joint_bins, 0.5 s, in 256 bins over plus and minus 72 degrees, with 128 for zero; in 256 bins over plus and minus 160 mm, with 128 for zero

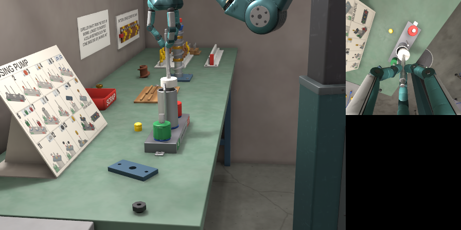R joints -54 20 113 13 -95 166, 314 362 284, 0 0 -100, -28 -96 0, 6, tips 0 -12 152, 9 5 152, -10 6 152. Torso joints 837. Base. Camera -1020 489 477, 95 -10 -29, -11 -99 -3

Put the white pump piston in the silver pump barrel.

127 129 126 127 129 128 0 128 128 128 128 128 128 128 128 128 128 128 128 128
